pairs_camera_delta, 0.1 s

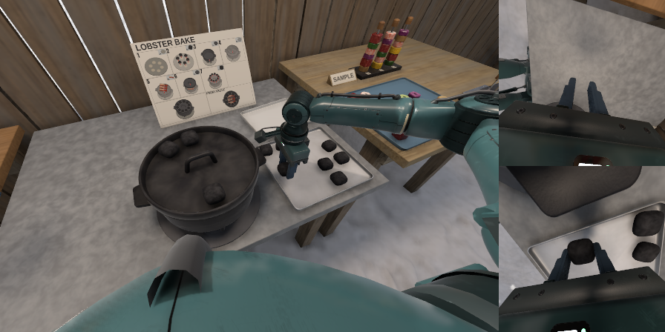R 111 8 624, 0 66 75, -31 -71 63, 43. L -470 61 370, 0 65 76, -42 -69 59, 24. Base. Camera 527, 0 -66 -75

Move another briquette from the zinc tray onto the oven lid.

R: position x=-3 y=-31 z=-37 rotation rx=+0.0 ry=+0.3 rz=+0.4 grip=-10 | L: position x=+0 y=+0 z=+0 | base forward=+0 left=+0 turn_left=+0.0
